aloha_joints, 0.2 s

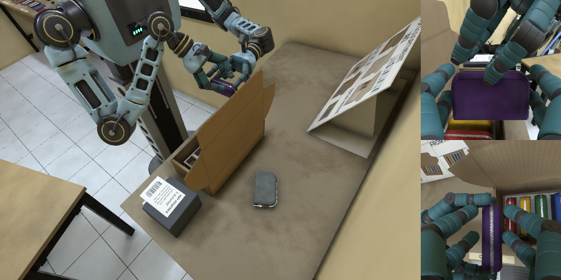R joints 26 13 -53 138 9 -107 159, 382 12 227, 57 29 -77, 1 -94 -35, 28, tips 19 -22 131, 19 22 131, -19 22 132, -19 -23 131. L joints -1 35 -19 115 111 -62 14, 370 33 201, 1 -99 -11, -100 -1 0, 86, tips 19 52 133, 19 -49 134, -19 -55 133, -19 55 133. Torso joints 721. Base. Camera 770 -396 659, -49 39 -78, 75 64 -16
[-0.011, 0.610, -0.330, 2.002, 1.934, -1.085, 0.243, 0.77, 0.019, 0.052, 0.133, 0.019, -0.049, 0.134, -0.019, -0.055, 0.133, -0.019, 0.055, 0.133, 0.454, 0.224, -0.931, 2.409, 0.157, -1.869, 2.783, 0.25, 0.019, -0.022, 0.131, 0.019, 0.022, 0.131, -0.019, 0.022, 0.132, -0.019, -0.023, 0.131, 0.721, 0.000, 0.000, 0.000]

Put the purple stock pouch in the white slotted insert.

[-0.010, 0.611, -0.329, 2.003, 1.934, -1.085, 0.243, 0.76, 0.019, 0.052, 0.133, 0.019, -0.050, 0.134, -0.019, -0.050, 0.134, -0.019, 0.048, 0.134, 0.407, 0.217, -0.939, 2.398, 0.105, -1.836, 2.769, 0.17, 0.019, -0.017, 0.130, 0.019, 0.017, 0.130, -0.019, 0.017, 0.131, -0.019, -0.017, 0.130, 0.720, 0.000, 0.000, 0.000]
